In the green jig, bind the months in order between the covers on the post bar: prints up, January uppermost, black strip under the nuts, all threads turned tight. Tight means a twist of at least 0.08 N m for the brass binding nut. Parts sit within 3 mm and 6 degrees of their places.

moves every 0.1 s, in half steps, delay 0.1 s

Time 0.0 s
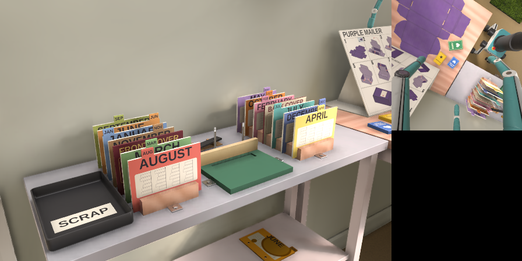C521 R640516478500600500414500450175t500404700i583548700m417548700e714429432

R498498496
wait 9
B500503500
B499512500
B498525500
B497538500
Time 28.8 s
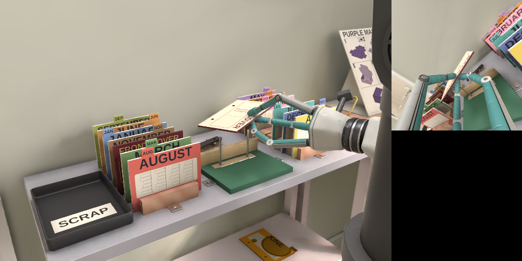C521 R531559424431506572516599507000t500493699i503504699m495504698e627512304

R505522452483532516500e393488392
R504518461486526513500
R502510475493516508500
hold
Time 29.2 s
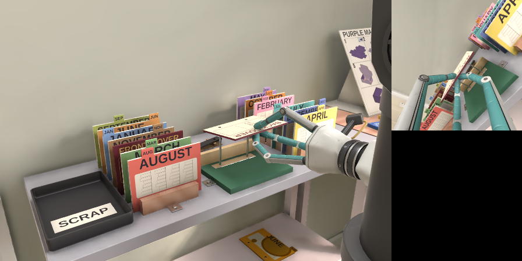C521 R532564416445508583506600494000t500493699i503504699m495504698e609511285

hold
hold
Rm520487489
hold
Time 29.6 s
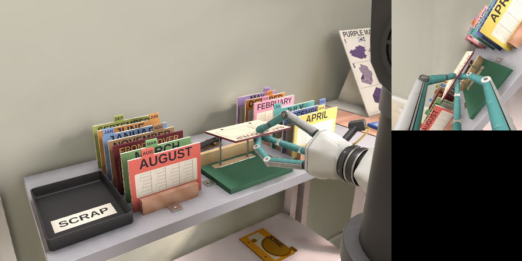C521 R533564414448508585504600493000t500493699i503504699m495504698e605510282

hold
hold
R496500502
hold
R496500502
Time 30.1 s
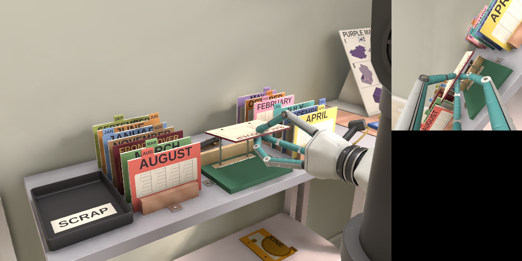C521 R533564415448508585504600493000t500493699i503504699m495504698e605510282

hold
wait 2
R497502499502502499500
R496508500
R494512501504504498500
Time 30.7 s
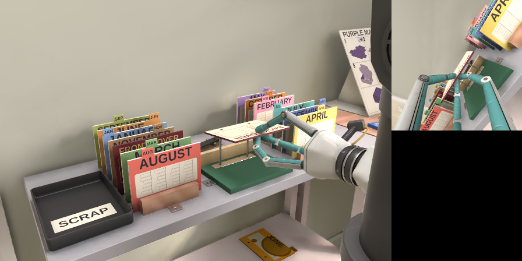C521 R533565415448508585504600493000t500493699i503504699m495504698e604511282

R494516501506504499500
R494518501
R496522500502502499500
R496528500497500497500
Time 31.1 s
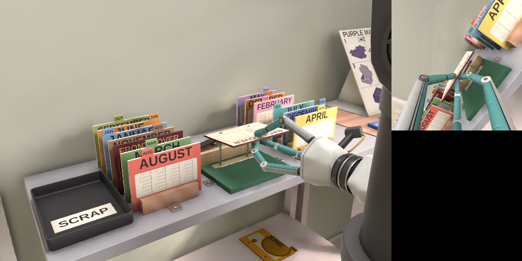C521 R532567415450506586504600496000t500493699i503504699m495504698e598512282

R497536499493500494500
R497546499488500492500
R498552501487500490500
R498550501485500491500
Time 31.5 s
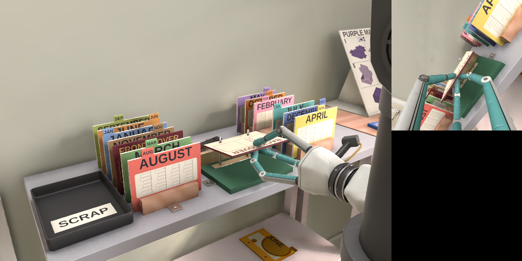C521 R532573415450510586507599492000t500493699i503504699m495504698e597513283

R498544501488500492500
R498528501490500493500
R497514499
hold
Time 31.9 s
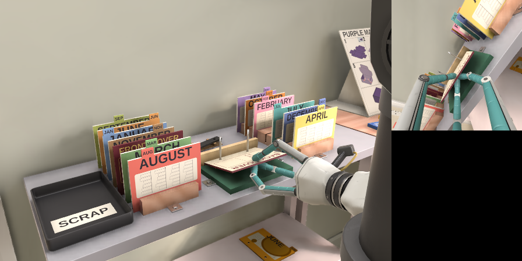C521 R532582415451518585511598485000t500493699i503504699m495504698e599514286

R499500498
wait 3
Rt500514495i484488492m515490493
Rt500505499i494496498m505497498
Rt500499500i501500500m499500500
Rt500499500i501501500m499501500
Rt500499500i502501500m499501500
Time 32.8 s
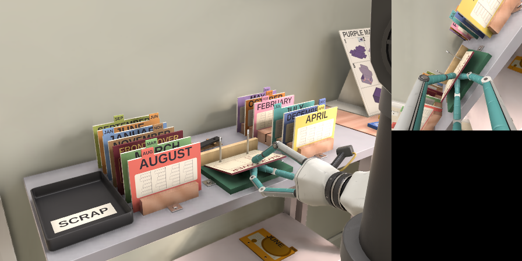C521 R532582415451520585512598484003t500491699i505505699m494505699e600514287

Rt500498500m498501500
Rt500495500i506502500m496501500
Rt500495500i507502500m494502501
Rt500497500i506501500m493502501
Rm494502501
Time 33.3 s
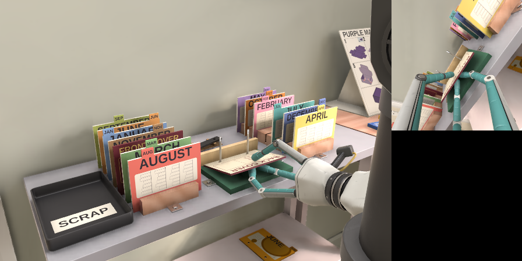C521 R532582415451520585512598484015t500485699i511508699m489507699e600514287

Rm495502501
R497498499
R499496498
R501496493
R507498486
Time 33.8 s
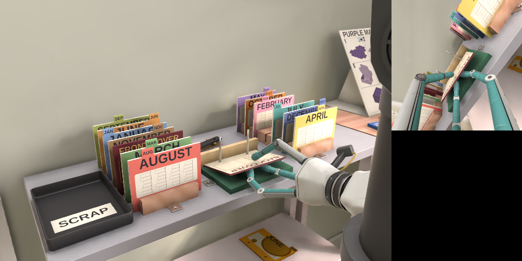C521 R532582415451520585512598484019t500485699i513508699m485508700e600514287

R516498473m502499500
R522496462m503499500
R529490456502498499500
R529484456504494498500
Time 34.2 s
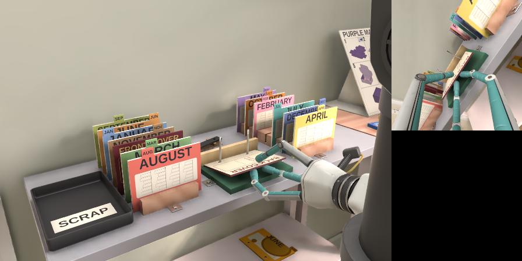C521 R534582411451520585512598484018t500485699i513508699m485508700e600512283

R529478467508484494500
R528476479513476490500
R529478491515468485500e601488536
R529480500519462483500
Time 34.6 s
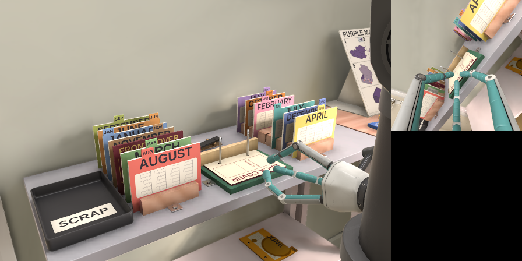C521 R539578405444518581517598490018t500485699i513508699m487508700e611508281

R527482506520458480500
R526482508521458479500t500498500i502501500m499501500
R523480512521458479500
R519478513521458479500
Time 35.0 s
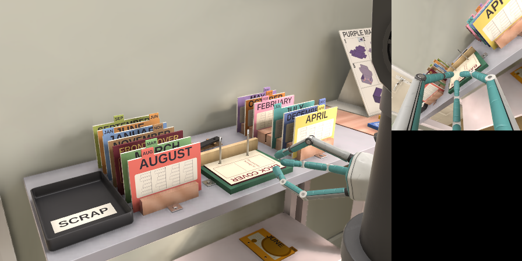C521 R543576405430517570527596504018t500485699i513508699m487508700e625507289

R518476516521460478500
R517474519521460478500
R516474521521460478500
R515474524521460478500
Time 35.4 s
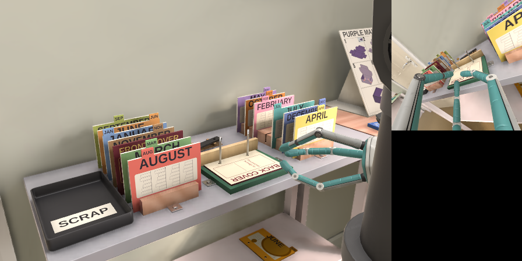C521 R546572406418519554536590523021t500483699i515509700m486508700e639503301

R512472527521460478500
R510470528521460478500
R509468531522460477500e557462602
R509470531522460477500e552460602
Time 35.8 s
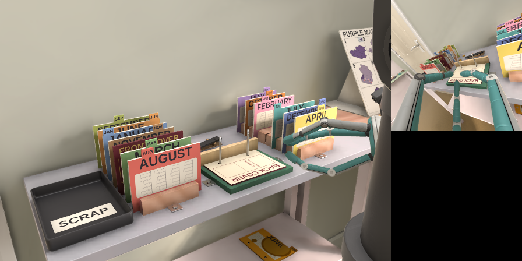C521 R548568409410525536539582542021t500483699i515509700m486508700e650499316

R508470533522462477500
R507468534522462477500
R506466537522462475500
R506466537522462475500
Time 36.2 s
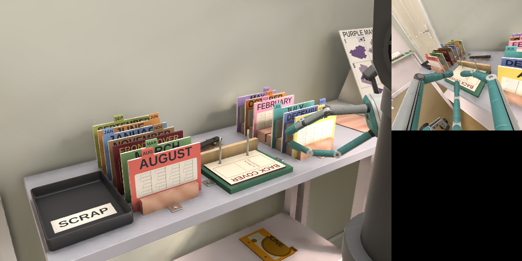C521 R549564414408533519538569561021t500483699i515509700m486508700e659492333

R504468538522462475500
R503468540522462475500
R503468540523462474500
R503468540523462474500
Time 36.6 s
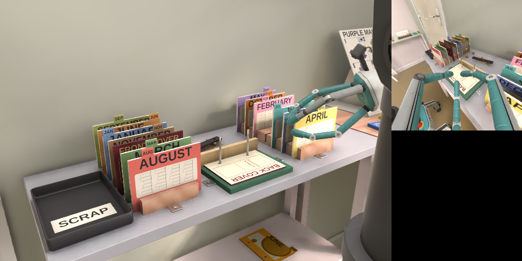C521 R551560419411545504532556577021t500483699i515509700m486508700e663484350

R501470541523462474500
R502470543523464474500
R502472543523464472500
R504472542523464472500
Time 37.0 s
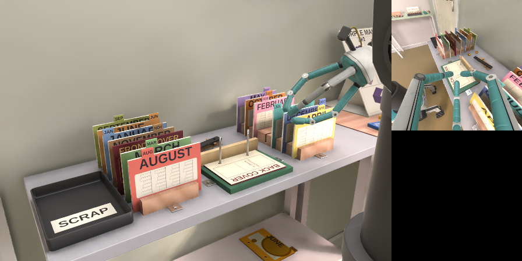C521 R552556426419558492520540589021t500483699i515509700m486508700e662477364

R504474542523464472500
R504476542523464472500
R503478540523466472500
R505480540523466472500
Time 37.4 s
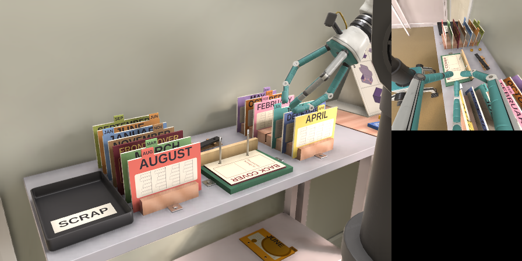C521 R554553433432572485506526596021t500483699i515509700m486509700e659473376

R506484539524466470500
R506486539524466470500
R508490538524466470500
R507492536524466470500
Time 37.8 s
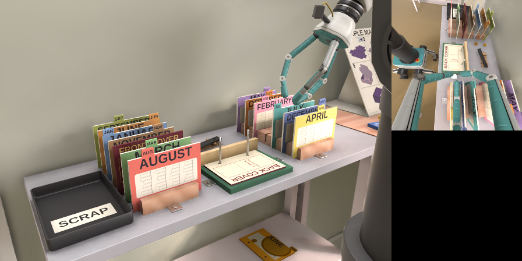C521 R556551440449584483490514599021t500483699i515509700m486509700e653473384

R511496534521468469500
R512498532523468468500
R514502531522468466500
R515506528522468466500
